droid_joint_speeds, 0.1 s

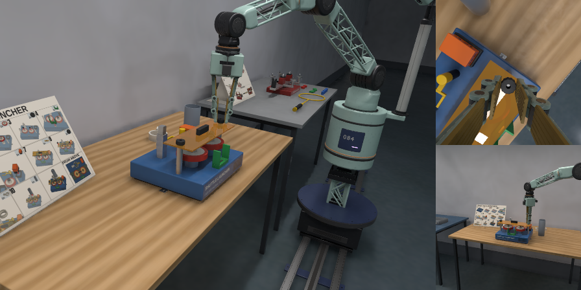R joints 27 55 56 0 70 -54, 931 -458 194, -1 0 -100, -46 89 0, 28. Torso joints 39. Base. Camera 2121 60 570, -86 -37 -36, -43 90 9

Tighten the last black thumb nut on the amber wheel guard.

[-0.01, -0.07, 0.15, -0.01, -0.15, 1.47, 1.00, 0.000, 0.000, 0.000, 0.00]
